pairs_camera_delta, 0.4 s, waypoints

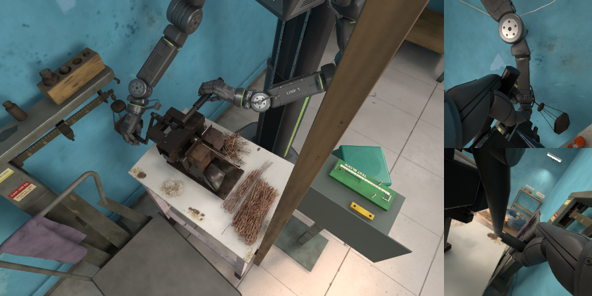R -321 -19 1012, 8 77 64, -56 57 -61, 0, tips 10 37 103, 19 38 104, 2 41 106, -11 40 102, -23 40 92. L -58 -189 954, -78 22 59, 55 69 47, 23, tips 13 -22 104, 18 -57 105, 3 -57 105, -11 -58 102, -23 -62 92. Base. Camera 925, -2 -50 -87

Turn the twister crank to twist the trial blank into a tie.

R: position x=-28 y=-20 z=-104 rotation rx=-8.7 ry=-6.7 rz=+4.5 thumb thumb_x=+4 thumb_y=+19 thumb_z=-8 index index_x=-3 index_y=-11 index_z=-5 middle middle_x=+1 middle_y=-6 middle_z=-3 ring ring_x=+1 ring_y=-1 ring_z=-1 little little_x=+0 little_y=+0 little_z=+0 | L: position x=+0 y=+4 z=+4 rotation rx=-0.2 ry=-0.7 rz=+0.2 grip=-1 thumb thumb_x=+0 thumb_y=+0 thumb_z=+0 index index_x=-1 index_y=+3 index_z=+0 middle middle_x=+0 middle_y=+0 middle_z=+0 ring ring_x=+0 ring_y=+0 ring_z=+0 little little_x=+0 little_y=+1 little_z=+1 | base forward=+0 left=+0 turn_left=+0.0
